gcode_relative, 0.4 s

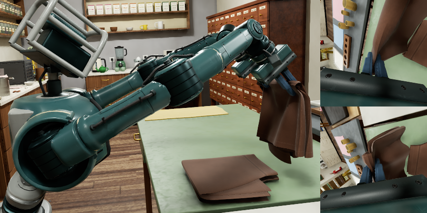R 687 -106 1091, 64 0 -77, -77 0 -64, 9. L 700 76 1091, 64 -1 -77, -77 1 -64, 8. Base. Camera 176 -961 1238, 15 97 -18, 99 -16 -6

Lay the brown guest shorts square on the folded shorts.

T1 G91 G1 X14.9 Y4.7 Z-37.0 A0.3 B-0.7 C-1.2 S7.4
T2 G91 G1 X14.5 Y3.8 Z-36.9 A0.1 B-0.8 C-1.5 S6.0
